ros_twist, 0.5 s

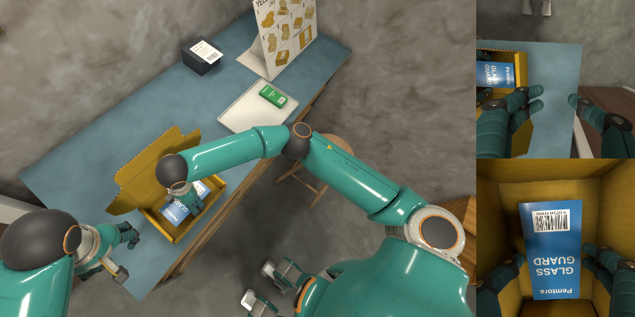R 558 2 878, -1 0 -100, -100 3 1, 79, tips 0 -52 145, 12 45 147, -12 45 147. L 556 194 1015, -1 3 -100, 1 100 3, 33, tips 0 26 145, 12 -24 146, -12 -24 147. Base. Camera 385 80 1552, 19 -39 -90, -78 -62 11

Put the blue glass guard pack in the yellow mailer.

right_twist: {linear: {x: 0.000, y: -0.001, z: 0.080}, angular: {x: 0.00, y: 0.00, z: 0.00}}
right_gripper: {position: 0.085}
right_thumb: {thumb_x: 0.000, thumb_y: 0.000, thumb_z: 0.000}
right_index: {index_x: 0.000, index_y: 0.003, index_z: 0.001}
right_middle: {middle_x: 0.000, middle_y: 0.000, middle_z: 0.000}
left_twist: {linear: {x: 0.000, y: 0.000, z: 0.000}, angular: {x: 0.00, y: 0.00, z: 0.00}}
left_gripper: {position: 0.033}
left_thumb: {thumb_x: 0.000, thumb_y: 0.000, thumb_z: 0.000}
left_index: {index_x: 0.000, index_y: 0.000, index_z: 0.000}
left_middle: {middle_x: 0.000, middle_y: 0.000, middle_z: 0.000}
cmd_vel: {linear: {x: 0.000, y: 0.000}, angular: {z: 0.000}}
